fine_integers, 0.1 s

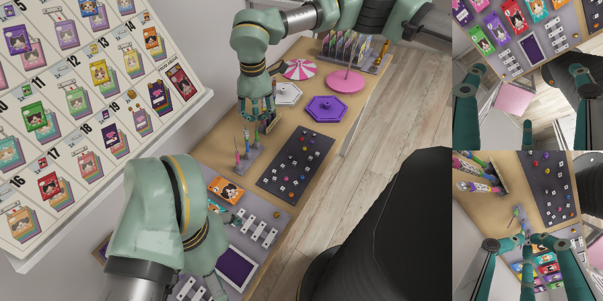R 571 -109 204, -1 0 -100, -59 81 0, 11, tips 0 -14 146, 12 7 146, -11 6 146. L 421 270 257, 0 0 -100, 0 -100 0, 142, tips 0 82 147, 71 -41 147, -71 -41 147. Camera 282 303 699, 45 -42 -79, -79 -59 -14
57079,-10928,20382,9716,-29813,-12,1052,0,-1362,14645,1168,660,14593,-1107,632,14631,42066,27006,25685,-31412,-1,28,14210,0,8201,14657,7110,-4103,14653,-7110,-4103,14653

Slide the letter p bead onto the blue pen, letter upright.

59745,-8676,21251,8949,-30116,69,0,0,-847,14427,635,219,14293,-491,241,14321,42064,27029,25679,-31413,-5,22,14210,0,8202,14656,7111,-4104,14652,-7110,-4104,14653
